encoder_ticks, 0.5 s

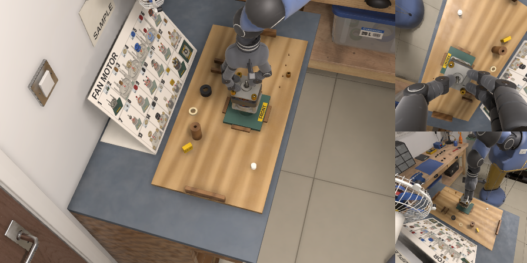R joints 0 127 -9 109 -68 26 132, 544 -718 203, 3 -8 -100, 94 -33 5, 21, tips 0 -23 177, 15 21 178, -15 21 178. Torso joints 572. Base. Camera 862 11 1330, -11 -49 -87, -92 37 -10
2045,3488,1945,3290,1269,2346,3547,21,0,-23,177,15,21,178,-15,21,178,572,0,0,2048

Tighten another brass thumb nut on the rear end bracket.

2015,3556,1904,3301,1347,2387,2924,18,0,-21,177,15,20,178,-15,20,178,573,0,0,2048
